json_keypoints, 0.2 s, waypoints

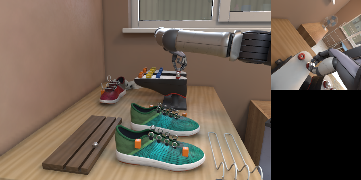R -112 -588 174, 0 0 -100, -61 79 0, 11, tips 13 26 104, 20 50 105, 5 50 105, -8 36 47. Base. Camera 855 112 382, -66 -70 -27, -73 68 0
{"arm": {"points": [-111.6, -587.4, 294.3, -102.3, -599.8, 174.3, -121.1, -575.2, 174.3], "thumb": [12.7, 26.3, 104.4], "index": [19.9, 49.9, 105.2], "middle": [5.4, 50.0, 105.4], "ring": [-8.2, 36.1, 46.9]}, "base": [0.0, 0.0, 0.000]}

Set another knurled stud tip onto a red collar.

{"arm": {"points": [-111.4, -587.9, 295.1, -105.2, -595.8, 175.1, -117.6, -580.1, 175.1], "thumb": [14.7, 31.8, 102.9], "index": [19.4, 47.0, 104.2], "middle": [5.4, 46.5, 103.9], "ring": [-8.1, 35.6, 47.3]}, "base": [-0.1, 0.0, 0.000]}
